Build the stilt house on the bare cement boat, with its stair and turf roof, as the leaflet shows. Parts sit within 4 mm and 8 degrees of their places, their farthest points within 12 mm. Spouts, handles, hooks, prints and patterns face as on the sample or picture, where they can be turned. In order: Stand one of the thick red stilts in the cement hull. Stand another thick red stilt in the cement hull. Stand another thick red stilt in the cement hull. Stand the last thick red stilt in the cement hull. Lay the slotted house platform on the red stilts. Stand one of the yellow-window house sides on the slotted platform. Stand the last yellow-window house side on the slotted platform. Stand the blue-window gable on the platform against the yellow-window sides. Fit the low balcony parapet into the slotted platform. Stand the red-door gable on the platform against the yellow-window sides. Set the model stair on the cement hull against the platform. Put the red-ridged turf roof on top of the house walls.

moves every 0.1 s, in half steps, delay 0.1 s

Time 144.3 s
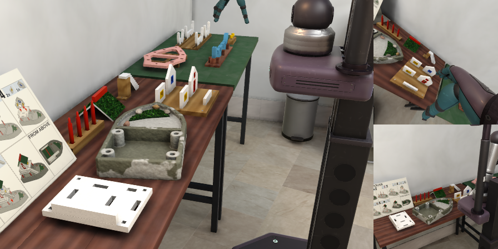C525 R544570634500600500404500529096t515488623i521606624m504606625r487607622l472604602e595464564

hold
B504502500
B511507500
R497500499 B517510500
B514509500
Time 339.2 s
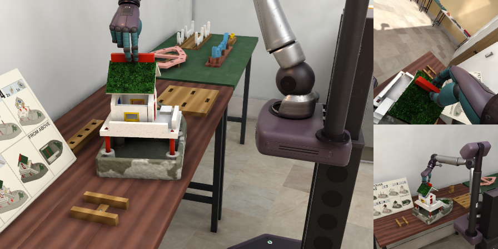C525 R465576520500600501494501400010t515533624i524558626m506558626r490542556l478541551e549521565

R503536501
R503526501
Ri498493498m500493497r500501499
hold
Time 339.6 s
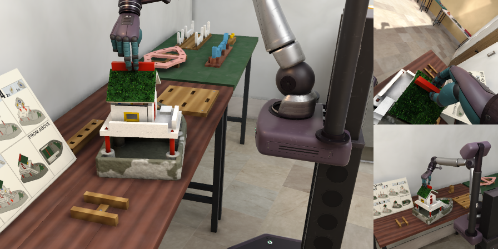C525 R465581520500600501494501400009t515533624i524558626m506558626r490542556l478542551e548522566

hold
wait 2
R504502500498500501500
R504506500
R503508501496500500500
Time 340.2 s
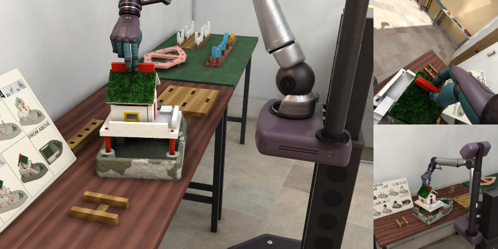C525 R465582520500600500494500400009t515533624i523558626m507558626r490543556l478542551e549522566

R503510501
R503510501496500500500
R503510501496500501500
R503510501496498501500
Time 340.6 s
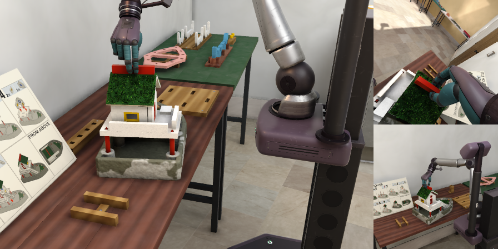C525 R465583520500600498494498400009t515533624i523558626m507558626r490543556l478542551e548522567

R503510501496498501500
R503510501
R504510500
R504510499
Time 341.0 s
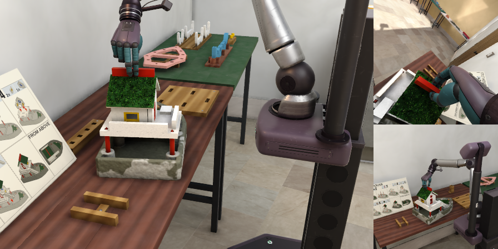C525 R465585520500600496495496400009t515533624i523558626m507558626r490543556l478542551e548523568

R502510499
R503510501
R503508501
R503506501
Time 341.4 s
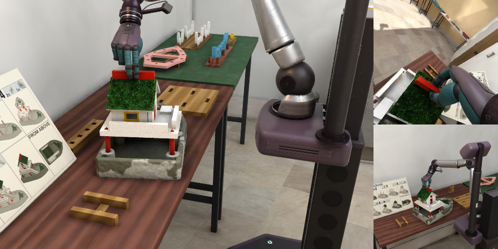C525 R465587520499600496495496400009t515533624i523558626m507558626r490543556l478542551e548523569

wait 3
R503498501
Rt501509498i500495498m499495498
Rt500503499i500498499m500498499
Rt500499500i500501500m500501500
R503498503t500497500i499503500m500503500
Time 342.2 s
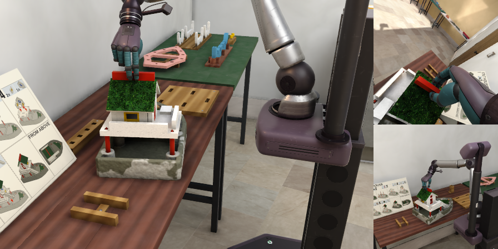C525 R465588520499600496495496400011t515532625i524559626m507558626r490543556l478542551e548523568

Rt500495500i500505500m500505500
Rt500488499i500513499m500513499r500498504l500499504
Rt500493500i500510500m500510500r500499503l500499503
Ri500506500m500506500r500498507l501498505
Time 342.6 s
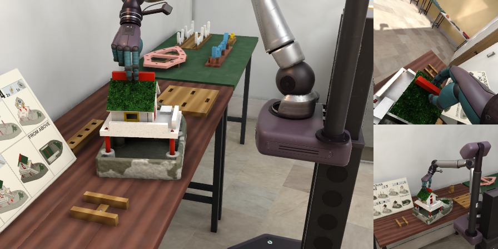C525 R465587520499600496495496400032t515523624i523570625m507570626r490541558l478541553e548523569

Rr500499504l500499503
hold
Rr500500502l500500502
Rr500500502
Rr500500502l501500502
Rr500500502
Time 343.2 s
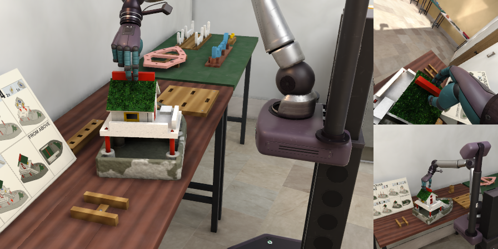C525 R465587520499600496495496400033t515523625i523571626m507570626r490540565l479539558e548523569

Rr500500502l500500502
Rl500500501
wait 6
R503484501
R503468503t500495500i500505500m500505500
R505450502t500483500i500517500m500517500
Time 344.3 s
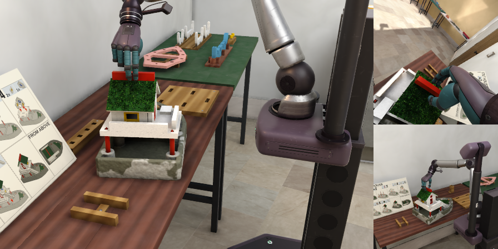C525 R465586520500600496495496400035t515522625i523572626m507572626r490540566l478539559e548523568

R507438506t500472500i500528500m500528500
R513432521t501473499i500528499m500529499
R522432539t500481498
R534434562t500491498i500507498
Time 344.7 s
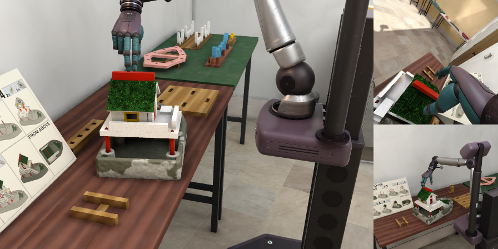C525 R466576522499600496495496400096t515491624i524604625m507604625r490540566l478539559e551521567

R546436581
R553444593
R555452599i500501500
R552464591
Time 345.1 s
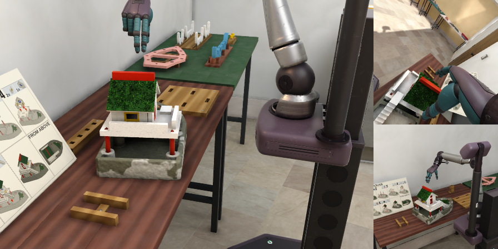C525 R473567536499600496495496400096t515488623i524606624m507606625r490540566l478539559e559518568

R545476579
R534490557
R525502540
R515506522
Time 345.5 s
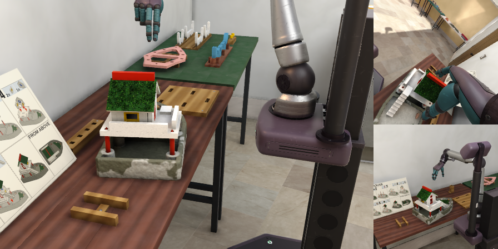C525 R479564546499600496495496400096t515488623i524606624m507606625r490540566l478539559e564517569

R509504511
hold
hold
hold
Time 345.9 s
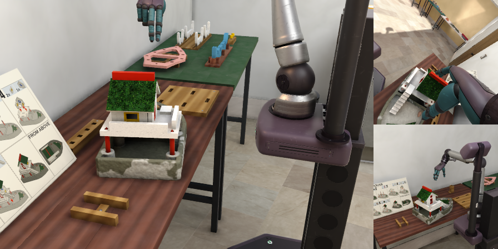C525 R480565548499600496495496400096t515488623i524606624m507606625r490540566l478539559e565517569

hold
hold
hold
hold
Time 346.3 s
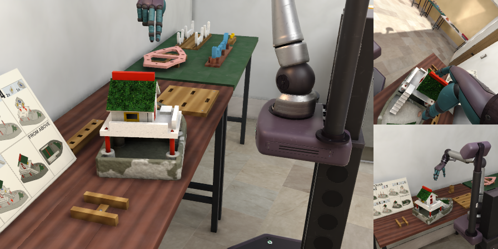C525 R480565548499600496495496400096t515488623i524606624m507606625r490540566l478539559e565517569

hold
hold
hold
hold
